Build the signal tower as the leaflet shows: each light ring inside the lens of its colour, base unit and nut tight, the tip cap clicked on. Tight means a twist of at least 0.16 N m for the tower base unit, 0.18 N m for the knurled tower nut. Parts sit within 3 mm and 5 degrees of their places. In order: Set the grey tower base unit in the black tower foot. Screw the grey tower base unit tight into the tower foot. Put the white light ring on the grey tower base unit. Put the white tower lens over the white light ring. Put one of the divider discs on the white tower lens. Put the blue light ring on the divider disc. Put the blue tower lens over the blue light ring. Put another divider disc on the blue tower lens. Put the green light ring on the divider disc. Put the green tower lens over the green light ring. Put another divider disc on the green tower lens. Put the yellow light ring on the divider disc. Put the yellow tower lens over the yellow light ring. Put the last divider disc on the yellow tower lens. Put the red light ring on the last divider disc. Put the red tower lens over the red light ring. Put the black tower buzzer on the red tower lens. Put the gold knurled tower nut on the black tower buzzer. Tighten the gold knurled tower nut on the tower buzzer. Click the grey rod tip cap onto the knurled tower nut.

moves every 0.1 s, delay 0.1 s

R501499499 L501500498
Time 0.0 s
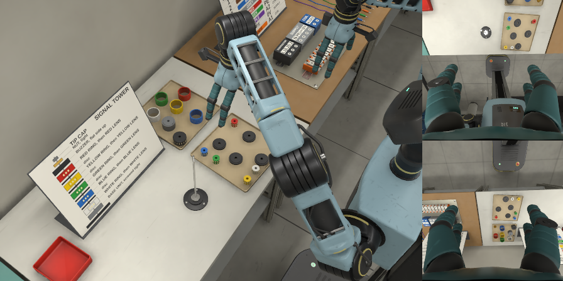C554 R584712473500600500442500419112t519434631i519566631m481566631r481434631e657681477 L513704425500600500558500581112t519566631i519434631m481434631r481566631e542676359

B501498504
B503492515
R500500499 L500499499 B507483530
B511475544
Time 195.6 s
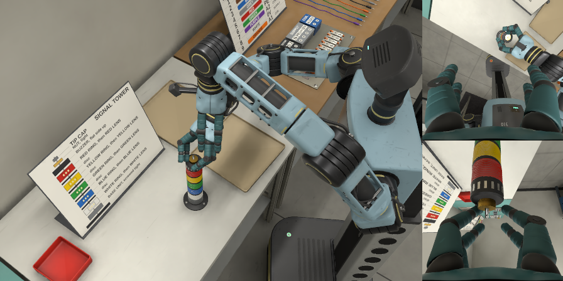C554 R488766424456567441580500440031t518475632i519522631m481523631r481477631e553756518 L502704408501600500508500600112t519566631i519434631m481434631r481566631e561676367

hold
hold
R500500499
hold
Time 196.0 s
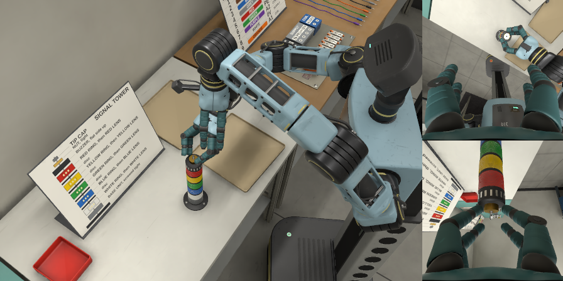C554 R489766427456567440580500440030t518477631i519523631m481523631r481477631e554756519 L502704409501600500508500600112t519566631i519434631m481434631r481566631e561676368

R501499499500497500500t500498500i500503500m500502500r500497500
R499499498500492500500
R497500496501486500500
R496500496502480499500
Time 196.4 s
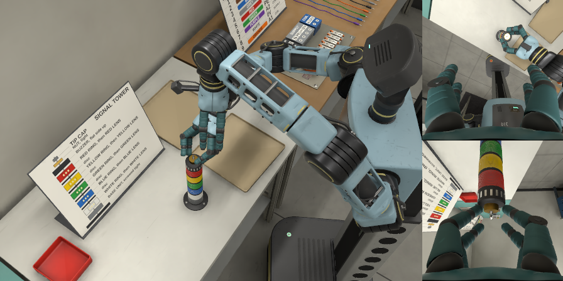C554 R489766427459567438583500444034t518475631i519525631m481525631r481475631e553756518 L503704409500600500508500600112t519566631i519434631m481434631r481566631e561676367

R496500496503474499500
R498499497503467499500
R500499498503462499500
R502499498503458500500
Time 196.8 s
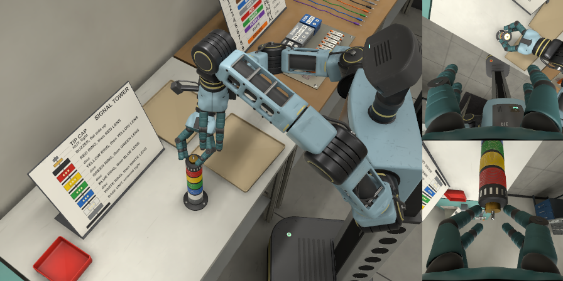C554 R487766426479570432596500471035t518475631i519526631m481525631r481474631e550753513 L502704409500600500508500600112t519566631i519434631m481434631r481566631e561676367

R503499498504457500500
R503499498504458501500
R503499498504462501500
R503499499503469501500
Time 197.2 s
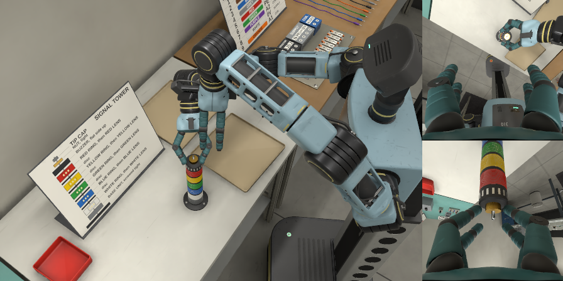C554 R488766425512573432599500517035t518475631i519526631m481525631r481474631e544747500 L502704409500600500508500600112t519566631i519434631m481434631r481566631e561676367

R504499499502479501500
R503499500
hold
hold
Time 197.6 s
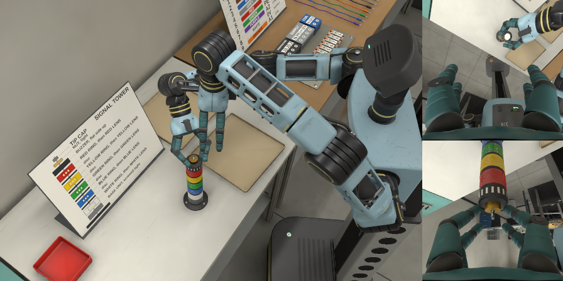C554 R489766425527574438592500540035t518475631i519526631m481525631r481474631e542743493 L502704409500600500508500600112t519566631i519434631m481434631r481566631e561676367

hold
hold
Rt500506500i500494500m500493500r500506500
Rt500512500i500488500m500487500r500512500
Rt500512500i500488500m500487500r500512500
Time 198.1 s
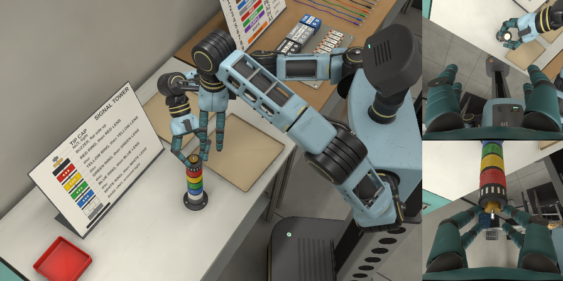C554 R489766425527574438592500540029t518478631i519523631m481522631r481477631e542743493 L502704409501600500508500600112t519566631i519434631m481434631r481566631e561676367

Rt500501500i500500499m500494500r500510500
Ri500500499m500496500r500505500
Rt500509497i500488497m500492497r500506498
Rt500510497i500487497m500491496r500505497
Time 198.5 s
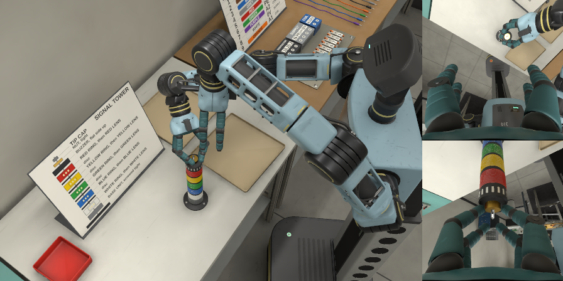C554 R489766425527574438592500540026t518480632i519522631m481513631r481488631e541742493 L502704409501600500508500600112t519566631i519434631m481434631r481566631e561676367

R501500500500506500500
R501501500500513500500t500509497i500487496r500503498
R501501500500519500500t500510497i500488497m500497499r500503499
R501500500500522500500t500511496i500487495m500496498r500504498
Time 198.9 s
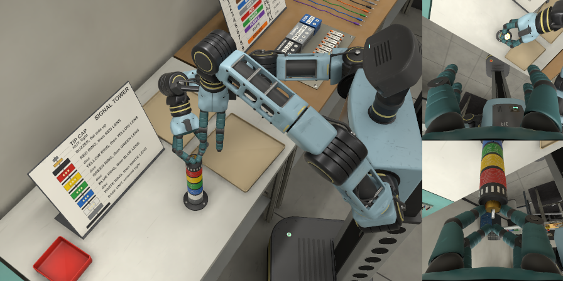C554 R489766425522574437595500533021t518482631i519519631m481506628r481492628e542745497 L502704409501600500508500600112t519566631i519434631m481434631r481566631e561676367

R501501500500527500500t501512496i500486495m500495498r500505498
R500501500500532500500t501513496i500484495m500494497r500506497
R501500500499536500500t501513495i500483494m500493496r500507496
R501500500499537500500t500513495i500482494m500492496r500509496
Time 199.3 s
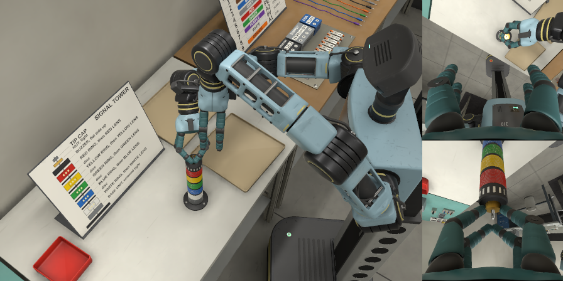C554 R488766425502575434600500503019t518483631i519519631m481505628r481492628e546749507 L503704409501600500508500600112t519566631i519434631m481434631r481566631e561676367

R501500500499537500500t500514495i500481493m500491496r500509496
R501500500499537500500t501515494i500480492m500490495r500510495
R500500500499537500500t501516494i500479492m500489494r500512495
R500500500499537500500t501517493i500478491m500488493r500513494
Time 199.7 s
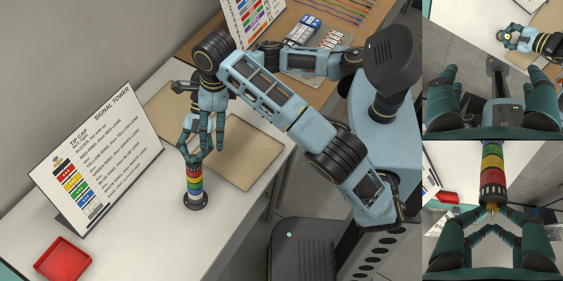C554 R487766425475575438593500463018t518483631i519518631m481504628r481493628e549750514 L503704409501600500508500600112t519566631i519434631m481434631r481566631e561676367

R500500500500537500500i500477491m500487493r500514493
R500500500500538500500t501518492i500476490m500485492r500515492
R500500500500538500500i500475489m500484491r500516491
R500500500499538500500t501520491i500474488m500483490
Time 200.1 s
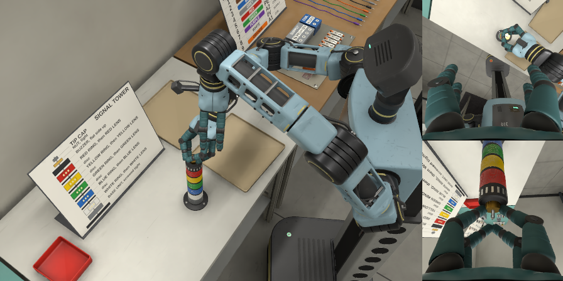C554 R487766426453575453571500429018t518484631i519518631m481504628r481493628e549748514 L503704409501600500508500600112t519566631i519434631m481434631r481566631e561676368

R500500500500537500500i500473488r500518490
R501500500500536500500t501521490i500471487m500482489r500519489
R501500500500532500500t501522490i500470486m500481488r500520488
R501500501500528500500t501523489i500470485m500479487r500521487
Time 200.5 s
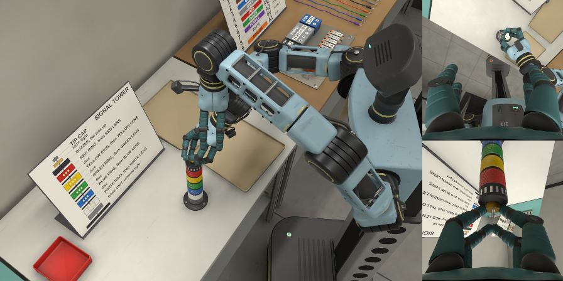C554 R486766427438575475537500407018t518484631i519518631m481504628r481494628e546747507 L503704409501600500508500600112t519566631i519434631m481434631r481566631e561676368

R501500501500524500500i500469484m500479486r500522486
R501500500500521500500t501524488i500468483m500478485
R501500500500515500500t501525487i500467482m500477484r500523484
R501500500500509500500i500466481m500476483r500524483
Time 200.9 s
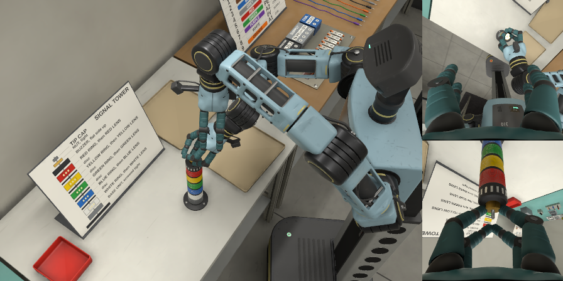C554 R486766427434574492512500401017t518484631i519517631m481504628r481494628e544747501 L503704409501600500508500600112t519566631i519434631m481434631r481566631e561676368

Rt501526486i500465480m500475482r500525483
Ri500464479m500474481r500526482
hold
hold
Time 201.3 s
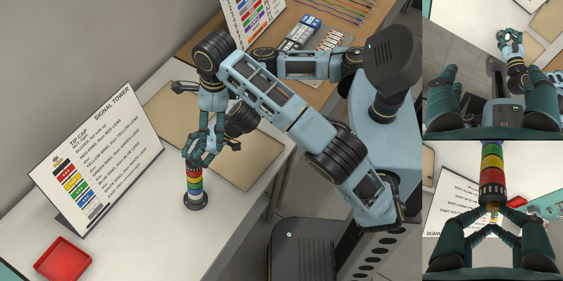C554 R486766427433574495507500400017t518484631i519517630m481504627r481494628e544747500 L503704409501600500508500600112t519566631i519434631m481434631r481566631e561676368

Rt500514494i500480492m500486492r500514492
R501499500t499500500i500501500m500501500r500499500
Rt500498500i500502500m500502500r500498500
R501499500500500500500t500496500i500504500m500504500r500496500
R501499500500496500500t501491499i500509500m500514501r500488501
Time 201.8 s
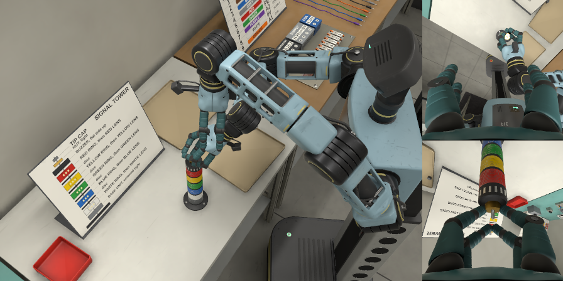C554 R486766427434575495507500400022t518481631i519520631m481506628r481492628e544747500 L503704409501600500508500600112t519566631i519434631m481434631r481566631e561676368

R502499500500490500500t501491499i500511500m500516502r500486502
R502500500500486500500t501496500i500506500m500514502r500488502
R501500500500483501500i500499500m500509502r500492502
R501500500500481500500i500497500r500495501
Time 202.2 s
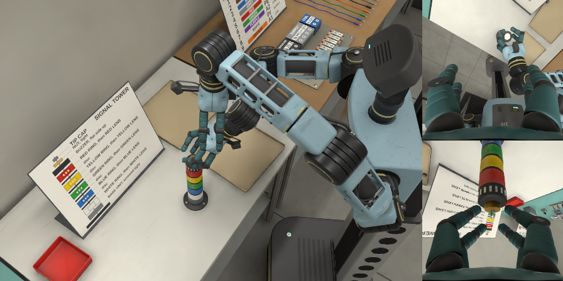C554 R486766427434575488517500402039t519474631i519528631m481521630r481479630e545747504 L502704409501600500508500600112t519566631i519434631m481434631r481566631e561676367

R500500500500478500500m500503501
R501500499500472500500
R501500499500466500500
R502499499500462500500m500501500
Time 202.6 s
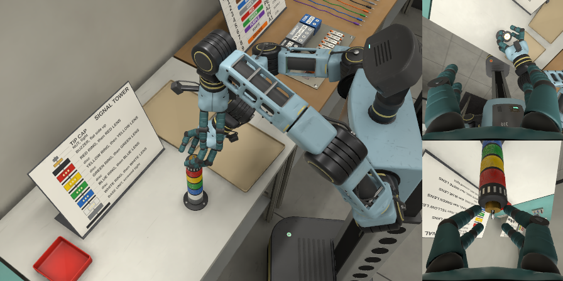C554 R486766426440575472542500409035t519474631i519526631m481525631r481475631e547748510 L502704409501600500508500600112t519566631i519434631m481434631r481566631e561676367

R502499500499459500500
R502499499499457500500
R502499499499457500500
R502498499499456501500
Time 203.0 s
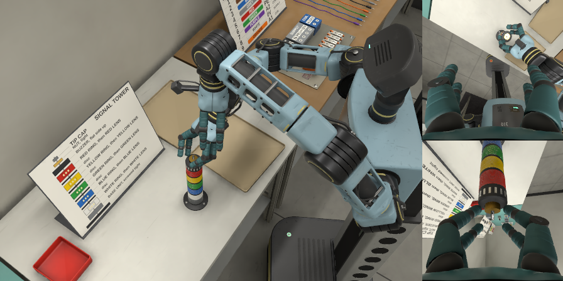C554 R487767426458575449577500437035t519474631i519526631m481525631r481475631e549749515 L503704409500600500508500600112t519566631i519434631m481434631r481566631e561676367

R502499499499456501500
R502498499499456501500
R502499499499457500500
R503499499499459500500
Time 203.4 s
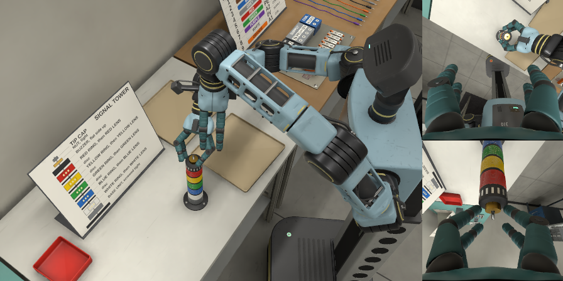C554 R488766425487575435598500480035t519474631i519526631m481525631r481475631e547749510 L502704409500600500508500600112t519566631i519434631m481434631r481566631e561676367

R503499499500462500500
R503499500500467501500
R503499500500473501500
R503499500500482501500
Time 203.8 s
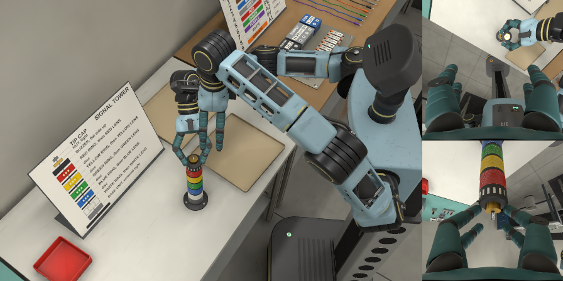C554 R489766425514574435598500521035t519474631i519526631m481525631r481475631e543745500 L502704409500600500508500600112t519566631i519434631m481434631r481566631e561676367

hold
hold
R501500500500499500500
hold
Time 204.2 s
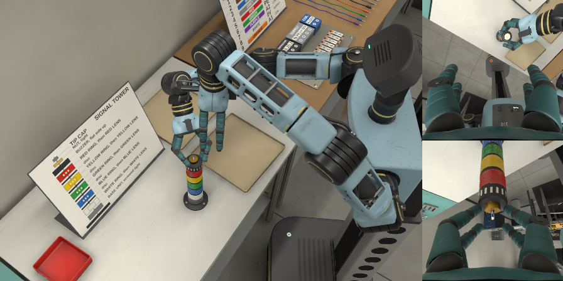C554 R489766425522574437595500532035t519474631i519526631m481525631r481475631e542744497 L502704409500600500508500600112t519566631i519434631m481434631r481566631e561676367

hold
hold
R502499500
hold
hold
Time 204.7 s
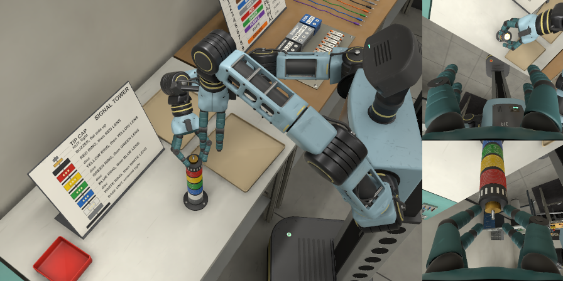C554 R489766425522574437595500533035t519474631i519526631m481525631r481475631e542744496 L502704409501600500508500600112t519566631i519434631m481434631r481566631e561676367

hold
hold
Rt500506500i500495500m500494500r500505500
Rt500512500i500489500m500488500r500511500
Rt500512500i500489500m500488500r500511500
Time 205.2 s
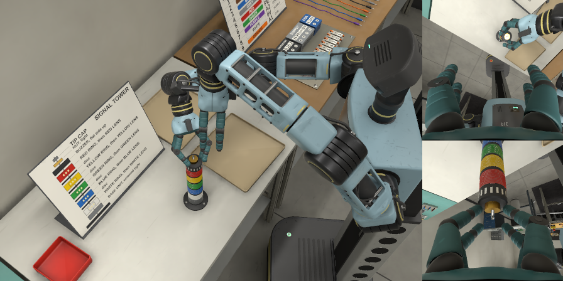C554 R489766425522574437595500533027t519479631i519522631m481521631r481479631e542744496 L502704409501600500508500600112t519566631i519434631m481434631r481566631e561676367

Rt500504500i500496500m500495500r500505500
R501501499500501500500t500505497i500491497m500496498r500504498
R501501499500507500500
R501501499500514500500m500498498
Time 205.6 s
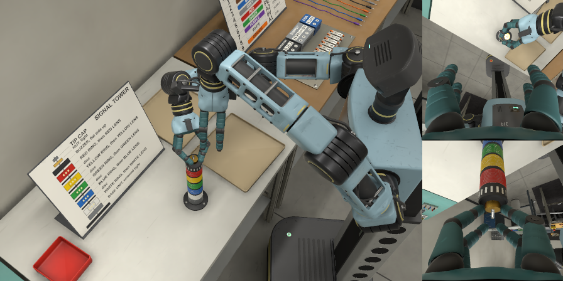C554 R489766425521574436595500531021t519482631i519519631m481513630r481486629e542744497 L503704409501600500508500600112t519566631i519434631m481434631r481566631e561676367

R501500500500520500500t500508498i500489497m500494498r500505498
R501500500500523500500t500509498i500488497m500493498r500506498
R500500500500528500500t500509498i500487496m500493498r500507498
R500500500500532500500t500510497i500486495m500495498r500506498
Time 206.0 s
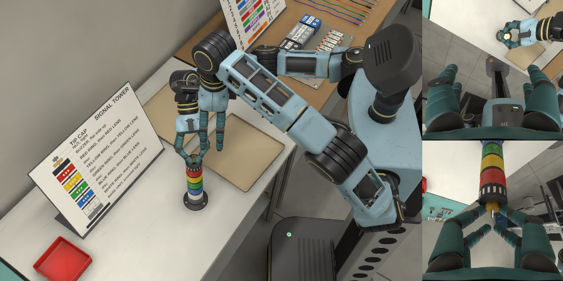C554 R488766425505575434600500508019t518483631i519518631m481507628r481491628e545747505 L503704409501600500508500600112t519566631i519434631m481434631r481566631e561676367

R500500500500536500500t500511496i500485495m500496498r500505498
R500500500499537500500t501512496i500484494m500495498r500505498
R500500500499538500500t501513495i500483494m500494497r500506498e509504518
R500500500499538500500t501514495i500482493m500493497r500507497
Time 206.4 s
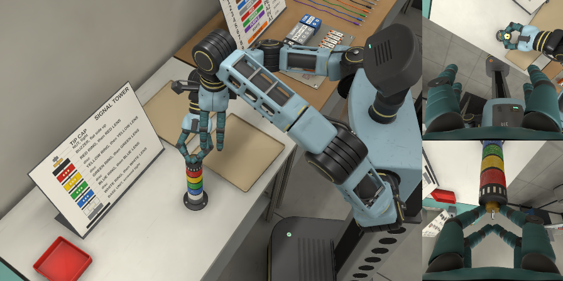C554 R488766425479575437595500468019t518483631i519518630m481506627r481493627e549748513 L503704409501600500508500600112t519566631i519434631m481434631r481566631e561676368

R500500500499538500500i500481492m500492496r500508496
R500500500499539500500t501515494i500480492m500491495r500509496
R500500500500539500500t501516493i500478491m500490495r500510495
R500500500500539500500t501517493m500489494r500511495
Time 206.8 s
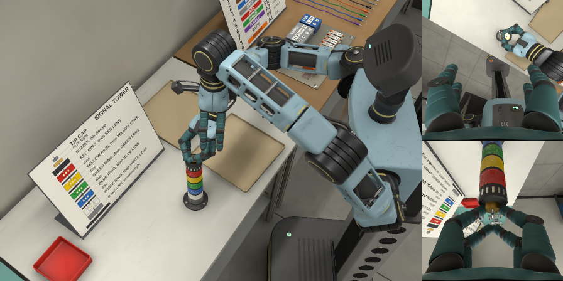C554 R487766426455575451574500432019t518483631i519517630m481506627r481494627e549748515 L503704409501600500508500600112t519566631i519434631m481434631r481566631e561676368

R500500500500539500500t501518492i499477490m500488494r500512494
R500500500499539500500t501519492i499475489m500487493r500513493
R500499501499539500500t501520491i499474489m500486492r500513492
R500499501500538500500i499473488m500485491r500514492
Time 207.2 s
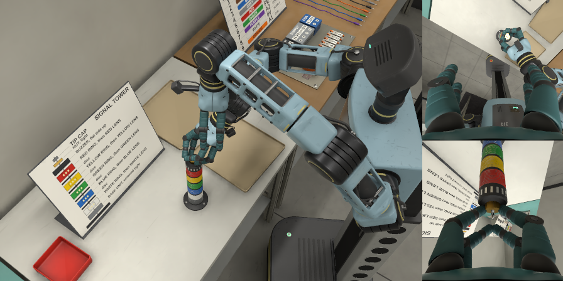C554 R486766427439574474540500408018t518483631i519517630m481505627r481494627e547747509 L503704409501600500508500600112t519566631i519434631m481434631r481566631e561676368

R500499501500533500500t501521490i499472487m500484490r500515491
R500499500500529500500t501522490i499471486m500483490r500516490
R500499501500525500500t501523489i499470485m500482489r500517489
R501499501500522500500i499469484m500481488r500518488
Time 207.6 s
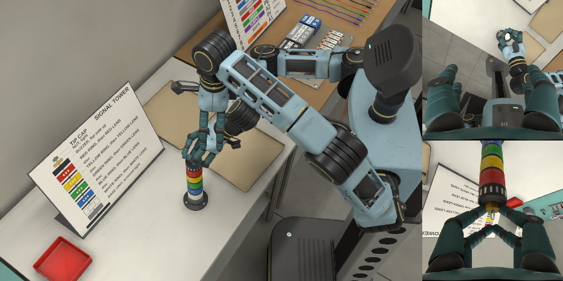C554 R486766427434575495507500400018t518483631i519517630m481505627r481495627e543746500 L503704409500600500508500600112t519566631i519434631m481434631r481566631e561676368

R501499500500516500500t501524488i499468483m500480487r500519488
Rt501525487i499467482m500479486r500520487
Rt501526487i499466482m500478486r500521487
Rt501527486i499466481m500477485r500522486
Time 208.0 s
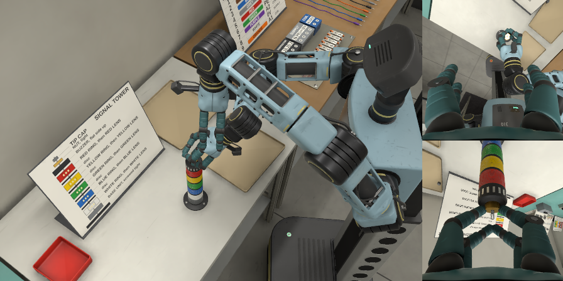C554 R486766428433575504494500400019t518482631i519517630m481505627r481495627e543745496 L503704409500600500508500600112t519566631i519434631m481434631r481566631e561676368

Ri499465480m500476484r500523485
Rt501527485i499465480
Rt500514494i499481492m500487493r500512493
R498499500t499498501i500500499m500501500r500500499
Rt499496501i500502500m500502500r500498500
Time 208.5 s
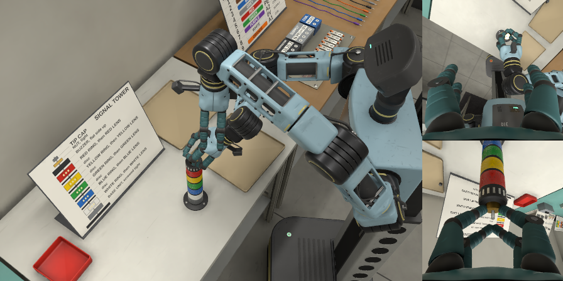C554 R487766428434575504494500400018t519484630i519518630m481505627r481494627e542745496 L503704409500600500508500600112t519566631i519434631m481434631r481566631e561676368

R499499500t499495501i500504500m500504500r500496500
R500500500500497500500t500492500i500508500m500512501r500488502
R501500500500493500500t500492500i500509501m500514503r500486503
R502500500500488500500t500496500i500505501m500513503r500487503
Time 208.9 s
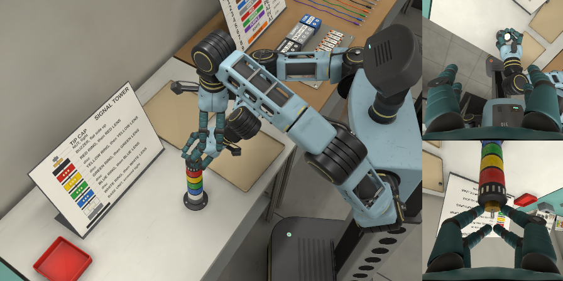C554 R486766427434575504495500400032t518476631i519524630m481513628r481487628e543745497 L502704409501600500508500600112t519566631i519434631m481434631r481566631e561676368

R502499500500484500500i500500501m500509502r500491502
R501500500500481500500t500501500m500506501
R501500500500479500500m500504501r500497501
R500500499500475500500r500498501
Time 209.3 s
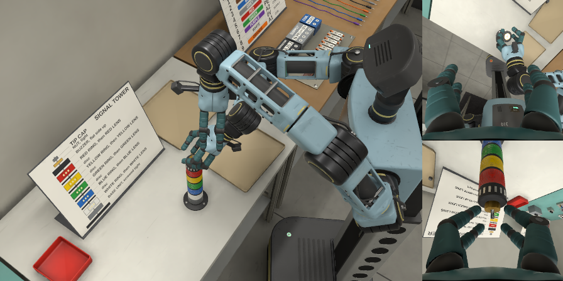C554 R486766427434575492512500401036t518474631i519526631m481524630r481476630e544746502 L503704409500600500508500600112t519566631i519434631m481434631r481566631e561676367

R501499499500470500500
R501499499500464500500
R502499499499460500500e512502528
R502499500499458500500
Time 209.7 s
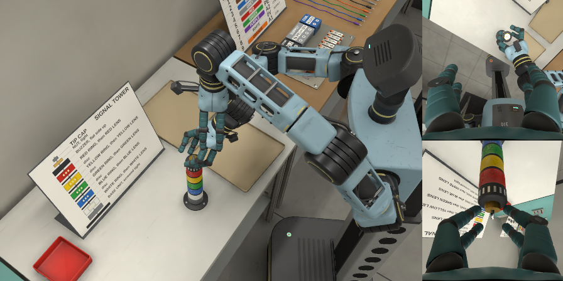C554 R486766426440575471544500410035t518474631i519525631m481525631r481475631e547748511 L502704409501600500508500600112t519566631i519434631m481434631r481566631e561676367

R502499500499457501500
R502499499499457501500
R502499499499456500500
R502499499499456500500
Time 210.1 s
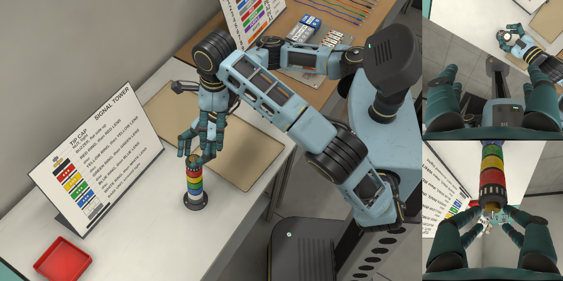C554 R487766425460575447580500440035t518474631i519525631m481525631r481475631e550748515 L503704409500600500508500600112t519566631i519434631m481434631r481566631e561675367

R502498499499456500500
R502498499499458501500
R502498499499460501500
R503499499500464501500
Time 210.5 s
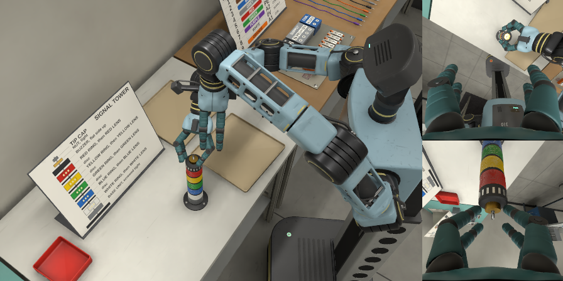C554 R488766425489575434599500483035t518474631i519525631m481525631r481475631e547748510 L502704409500600500508500600112t519566631i519434631m481434631r481566631e561675367

R503499499500469500500
R502499500500477500500
R502499500
hold
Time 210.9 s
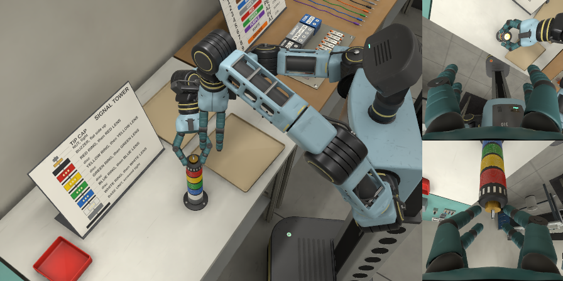C554 R489766425512574434599499517035t518474631i519525631m481525631r481475631e544745502 L502704409500600500508500600112t519566631i519434631m481434631r481566631e561675367

hold
hold
hold
Rt500506500i500493500m500494500r500506500
